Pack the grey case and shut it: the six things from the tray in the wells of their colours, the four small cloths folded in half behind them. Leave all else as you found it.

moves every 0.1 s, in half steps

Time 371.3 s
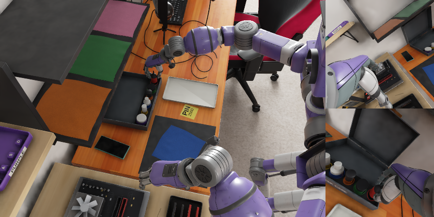C555 R482761482500600500402500522023t515527625i524565626m506564625r489543555e579697479 L498691321500600500598500479096t515512623i521394624m504394625r487393622e566674263

R500514500
R500514500
R500514500
R500516500
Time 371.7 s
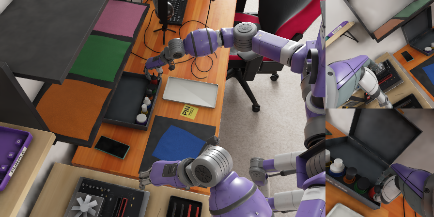C555 R482765482500600500402500522023t515527625i524565626m506564625r489543555e579699479 L498691321500600500598500479096t515512623i521394624m504394625r487393622e566674263

R500516500
R500514500
hold
hold
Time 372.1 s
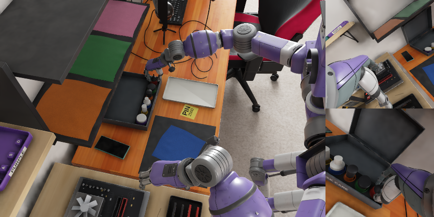C555 R482767482500600500402500522023t515527625i524565626m506564625r489543555e578700478 L498691321500600500598500479096t515512623i521394624m504394625r487393622e566674263

hold
Rt500507499i499496499m500497499
Rt499500500i500499500m500499500
Rt500499500i500501500m500501500
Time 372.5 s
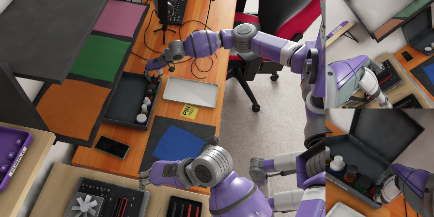C555 R482767482500600500402500522025t515525625i524565626m506564626r489543555e578700478 L498691321500600500598500479096t515512623i521394624m504394625r487393622e566674263

Rt500499500i500502500m500502500
Rt501499500i500503500m500503500
Rt501498500i500503500m500503500
Rt500493500i500508500m500508500r500499504
